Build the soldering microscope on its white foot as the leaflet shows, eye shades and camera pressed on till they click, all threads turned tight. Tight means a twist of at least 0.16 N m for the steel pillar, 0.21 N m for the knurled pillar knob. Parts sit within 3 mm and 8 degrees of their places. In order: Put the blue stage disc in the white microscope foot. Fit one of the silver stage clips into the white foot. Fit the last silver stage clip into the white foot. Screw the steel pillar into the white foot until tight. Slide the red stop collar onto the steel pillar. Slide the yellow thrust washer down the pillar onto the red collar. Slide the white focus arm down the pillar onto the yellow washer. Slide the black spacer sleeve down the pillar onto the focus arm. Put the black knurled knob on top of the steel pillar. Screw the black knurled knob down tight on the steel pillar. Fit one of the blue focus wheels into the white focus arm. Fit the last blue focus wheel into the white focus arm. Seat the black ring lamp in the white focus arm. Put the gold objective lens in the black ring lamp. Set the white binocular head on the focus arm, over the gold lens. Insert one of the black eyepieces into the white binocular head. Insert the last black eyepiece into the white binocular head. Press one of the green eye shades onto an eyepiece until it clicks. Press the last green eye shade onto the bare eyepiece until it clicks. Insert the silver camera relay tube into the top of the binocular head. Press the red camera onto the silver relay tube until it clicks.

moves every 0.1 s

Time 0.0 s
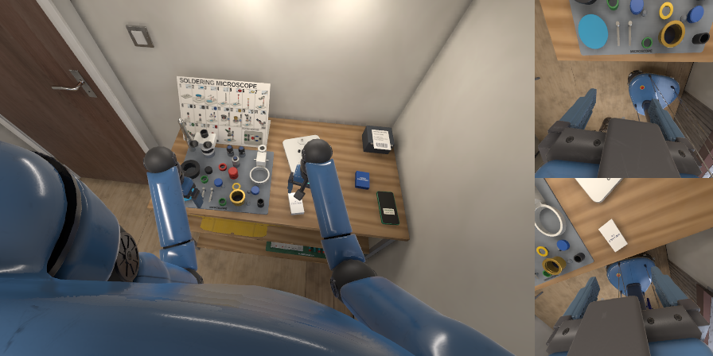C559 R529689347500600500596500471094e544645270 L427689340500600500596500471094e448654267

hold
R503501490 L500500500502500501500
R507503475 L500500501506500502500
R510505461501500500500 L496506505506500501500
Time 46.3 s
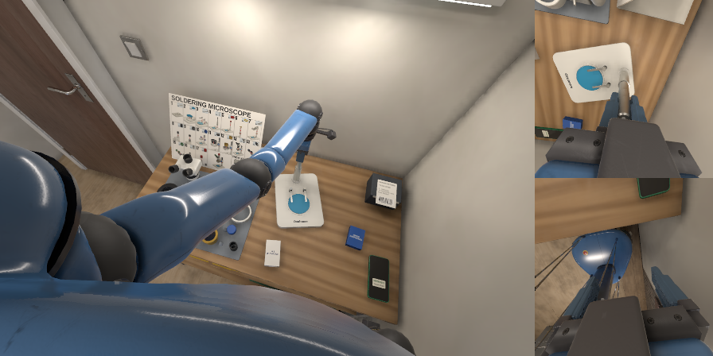C559 R558703243501600505596500471094e524626170 L528693388500600500538500593022e486621321

L499501500500552501500
L499501500500552501500
L500501500500552501500
L500501500500552501500
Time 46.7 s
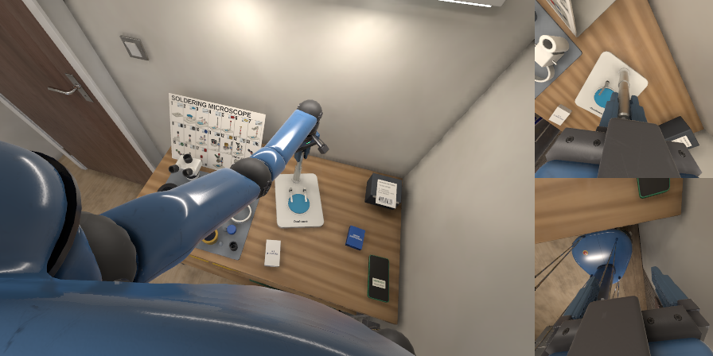C559 R558703243501600505596500471094e524626170 L528693389500600500593500537022e487621322

L500501500500551501500
L500501500500551501500
L500501500500552501500
L500501500500553500500
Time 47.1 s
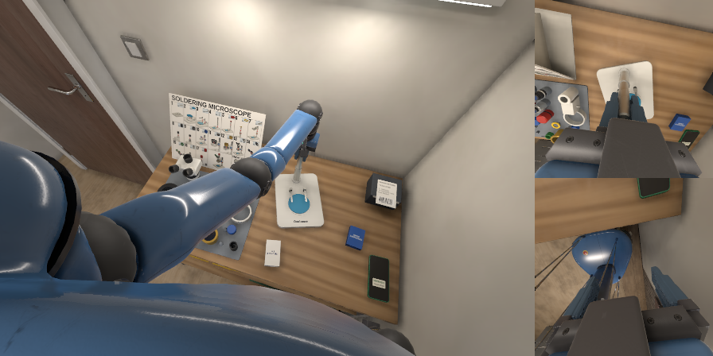C559 R558703243501600505596500471094e524626170 L528693389500600500591500459022e487621322

L500501500500552500500
L500501500500552500500
L500501500500552500500
L501501500500552500500
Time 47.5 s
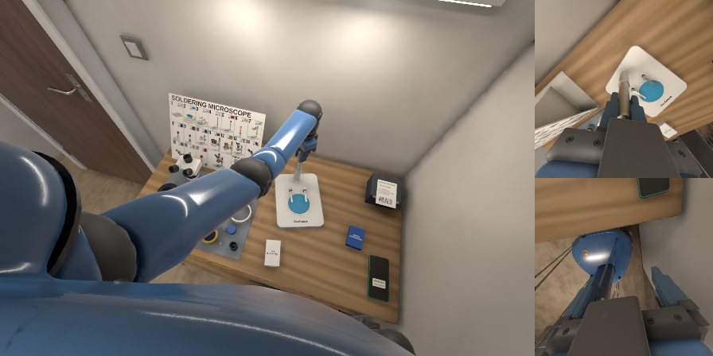C559 R558703243501600505596500471094e524626170 L528693389500600500534500406022e486621321

L501501500500552500500
L501501500500552500500
L501501499500552500500
L500501499500552500500
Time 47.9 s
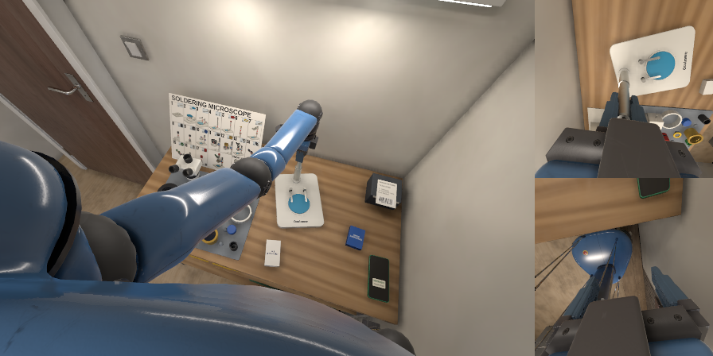C559 R558703243501600505596500471094e524626170 L528693389500600500455500410022e487621321

L500501499500552500500
L500501499500552500500
L501501499500552500500
L500501499500552500500
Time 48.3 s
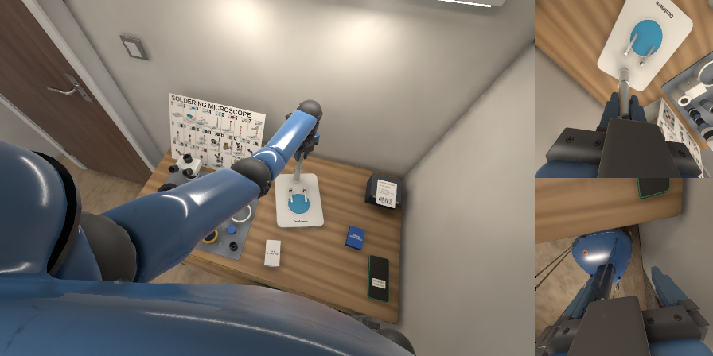C559 R558703243501600505596500471094e524626170 L528693389500600500405500470022e486621321

L500501499500552500500
L500501499500548501500
L500500499500529500500
L500500499500510500500
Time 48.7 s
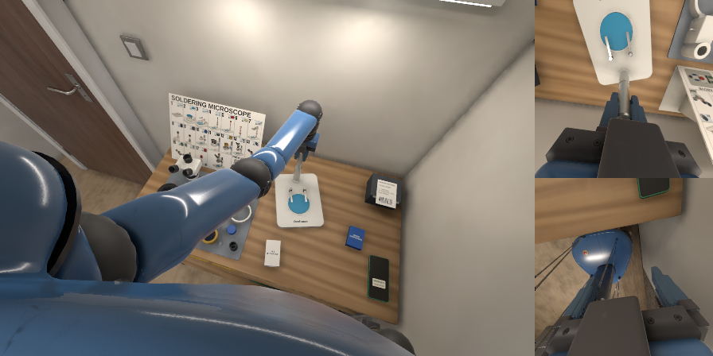C559 R558703243501600505596500471094e524626169 L528693389500600500406500534022e486621321

hold
hold
L500499500
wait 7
L500499500500500500510
L500500500500500500508
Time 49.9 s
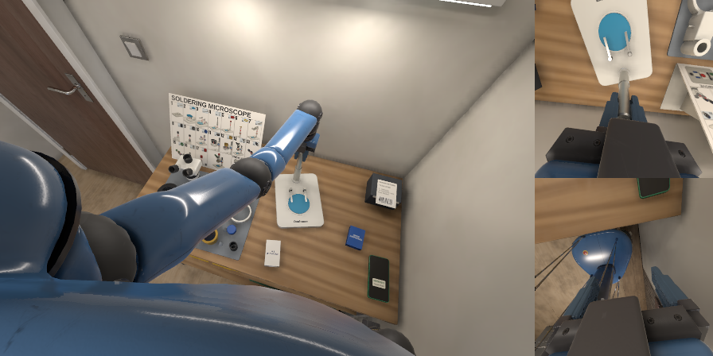C559 R558703243501600505596500471094e524626169 L528693389500600500407500536022e486621321

hold
hold
hold
L500500499500486500500
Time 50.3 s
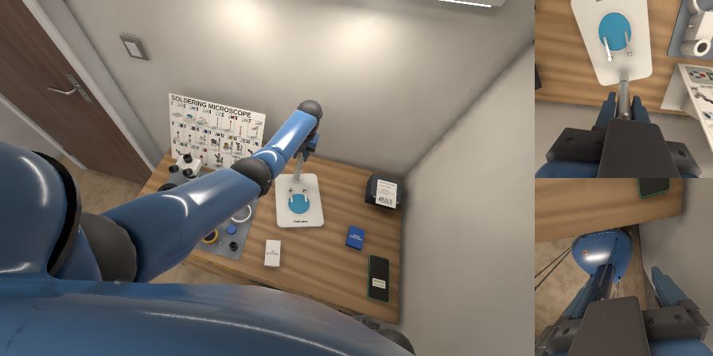C559 R558703243501600505596500471094e524626170 L528693389500600500405500532030e487620321

L499501499500465500500
L499501499500453500500
L500500499500450500500
L500500499500449500500
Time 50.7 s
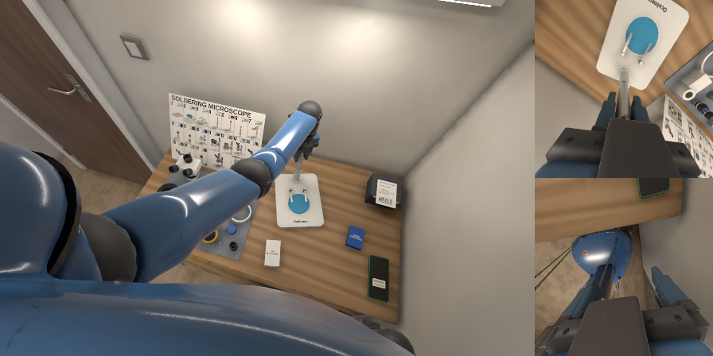C559 R558703243501600505596500471094e524626170 L528693388500600500407500463030e486621321

L500500500500449500500
L500500500500449500500
L500499500500449500500
L500500500500450500500
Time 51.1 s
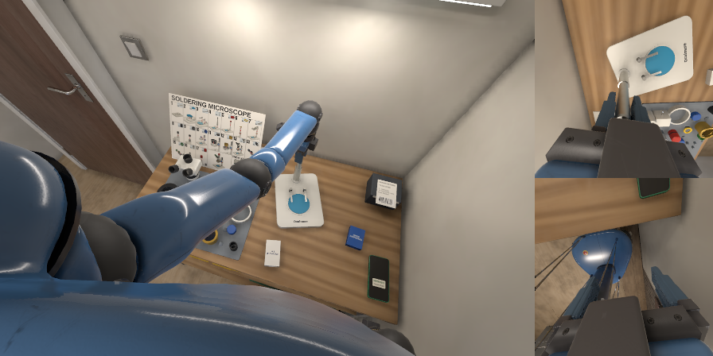C559 R558703243501600505596500471094e524626170 L528693388500600500461500408030e486621321

L500500500500450500500
L500499500500449500500
L500499500500449500500
L500500500500449500500
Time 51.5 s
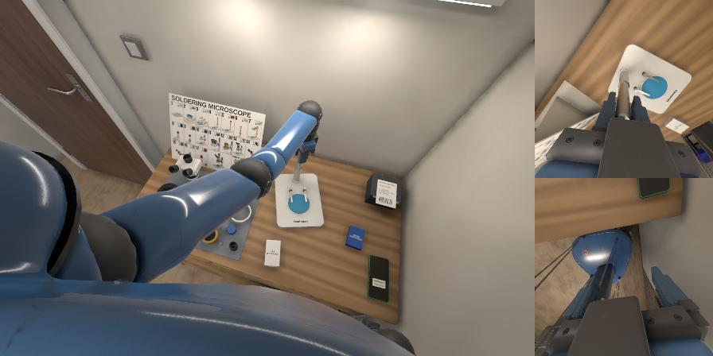C559 R558703243501600505596500471094e524626170 L528693388500600500538500408030e486621321

L500500500500449500500
L500500500500450500500
L500500500500449500500
L500500500500449500500
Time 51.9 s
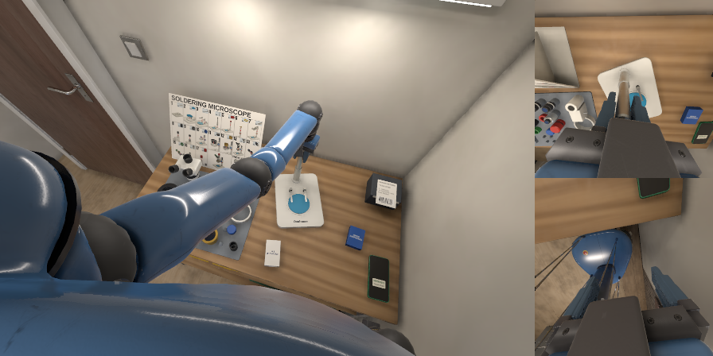C559 R558703243501600505596500471094e524626170 L528693388500600500592500462030e487620321

L499499500500450500500
L499499500501449500500
L500500499501449500500
L500500499500450499500
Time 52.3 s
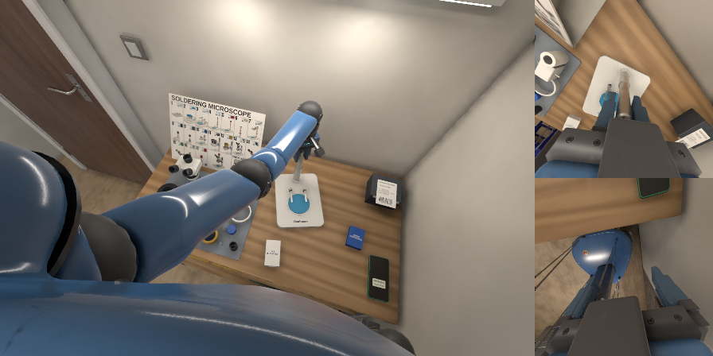C559 R558703243501600505596500471094e524626170 L528693388500600501592500538030e486621321

L500500500500450499500
L500500500500449500500
L500500500500449500500
L500499500500450500500
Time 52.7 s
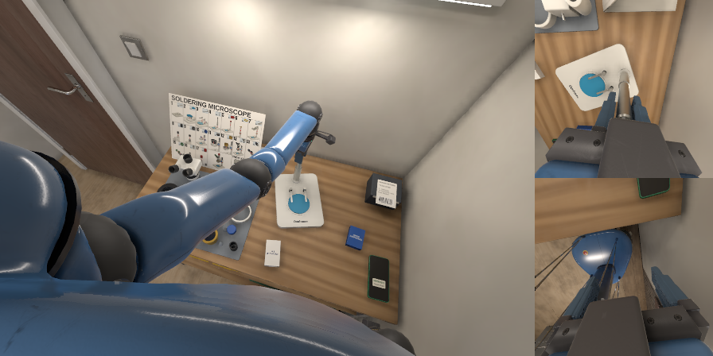C559 R558703243501600505596500471094e524626170 L528693388500600500538500592030e486621321

L500499500500449500500
L500500500500449500500
L500500500500449500500
L500500500501449500500
